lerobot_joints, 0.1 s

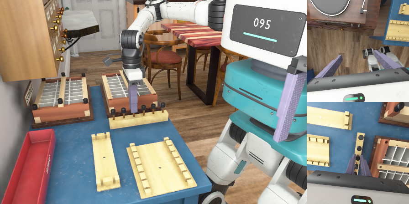R joints 85 77 -99 124 -99 79 61, 351 -334 812, 0 0 -100, -23 -97 0, 17. L joints 109 69 -80 124 112 -108 59, 330 290 1029, 0 0 -100, 0 -100 0, 128. Torso joints 317. Base. Camera 676 406 1263, -43 -77 -47, -87 49 0
{"right_j1.pos": 84.7, "right_j2.pos": 77.1, "right_j3.pos": -98.7, "right_j4.pos": 123.9, "right_j5.pos": -98.9, "right_j6.pos": 79.2, "right_j7.pos": 60.9, "right_grip.pos": 13, "left_j1.pos": 109.1, "left_j2.pos": 69.1, "left_j3.pos": -80.3, "left_j4.pos": 124.4, "left_j5.pos": 112.0, "left_j6.pos": -108.3, "left_j7.pos": 59.5, "left_grip.pos": 100, "t1.pos": 316.8, "forward.pos": 0.0, "left.pos": 0.0, "turn_left.pos": 0.0}

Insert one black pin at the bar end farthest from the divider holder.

{"right_j1.pos": 86.0, "right_j2.pos": 77.5, "right_j3.pos": -97.4, "right_j4.pos": 124.5, "right_j5.pos": -97.3, "right_j6.pos": 81.1, "right_j7.pos": 60.7, "right_grip.pos": 6, "left_j1.pos": 109.1, "left_j2.pos": 69.2, "left_j3.pos": -80.3, "left_j4.pos": 124.4, "left_j5.pos": 112.0, "left_j6.pos": -108.3, "left_j7.pos": 59.5, "left_grip.pos": 100, "t1.pos": 316.8, "forward.pos": -0.1, "left.pos": 0.0, "turn_left.pos": 0.0}
